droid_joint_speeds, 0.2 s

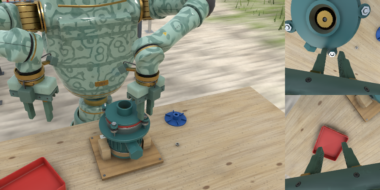R joints 117 53 -102 110 -113 108 -127, 457 -252 243, -1 0 -100, 53 85 -1, 42. L joints 118 14 -113 87 136 -88 112, 509 46 203, 1 0 -100, -34 94 0, 26. Torso joints 311. Base. Camera 1072 -221 720, -74 34 -58, 39 92 4

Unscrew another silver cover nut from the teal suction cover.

[0.00, -0.01, 0.00, 0.00, 0.00, 0.00, 0.00, 0.62, -0.33, 0.14, 0.47, 0.02, -0.24, -0.41, -1.89, 0.76, 0.000, 0.000, 0.000, 0.00]
